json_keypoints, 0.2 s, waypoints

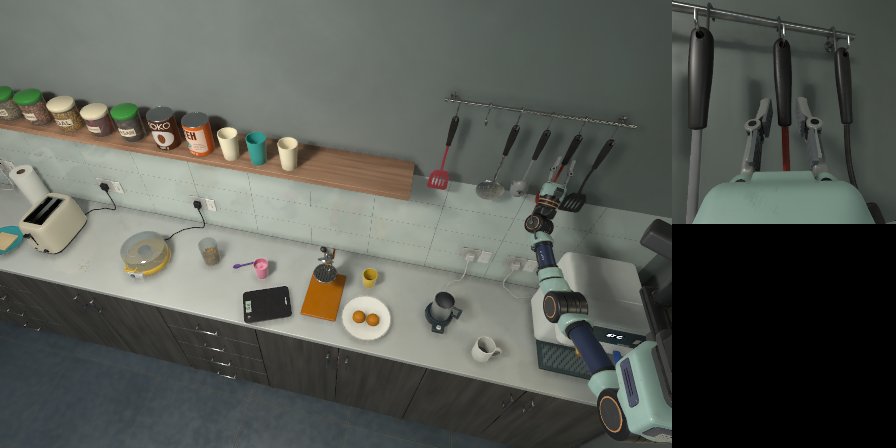R 799 91 1687, 72 -18 67, -24 -97 0, 31. Base. Camera -451 630 2596, 64 13 -75, 23 -97 3
{"arm": {"points": [712.5, 112.1, 1606.1, 805.0, 115.4, 1686.7, 792.7, 66.1, 1686.7]}, "base": [0.0, 0.0, 0.000]}

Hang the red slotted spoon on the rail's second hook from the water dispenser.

{"arm": {"points": [712.4, 112.0, 1606.2, 807.4, 125.6, 1686.7, 790.1, 55.7, 1686.8]}, "base": [-0.2, 0.1, 0.000]}
